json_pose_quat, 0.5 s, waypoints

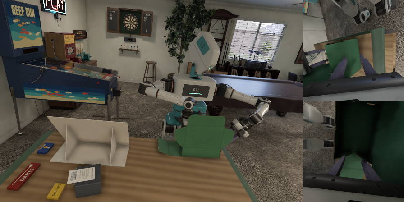R 442 -121 911, 1 0 -100, 100 -3 1, 65. L 443 139 913, -1 -67 -74, 2 74 -67, 54. Base. Camera 1367 -395 1548, -92 4 -38, 1 100 9
{"right": {"position": [0.442, -0.121, 0.911], "rotation": [0.003, 0.718, 0.697, 0.001], "gripper": 0.065}, "left": {"position": [0.443, 0.139, 0.913], "rotation": [0.003, -0.012, -0.933, 0.360], "gripper": 0.054}, "base": [0.000, 0.000, 0.000]}

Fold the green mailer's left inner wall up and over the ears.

{"right": {"position": [0.442, -0.120, 0.904], "rotation": [-0.001, 0.717, 0.697, 0.000], "gripper": 0.064}, "left": {"position": [0.443, 0.121, 0.912], "rotation": [0.004, -0.013, -0.966, 0.258], "gripper": 0.055}, "base": [0.000, 0.000, -0.001]}
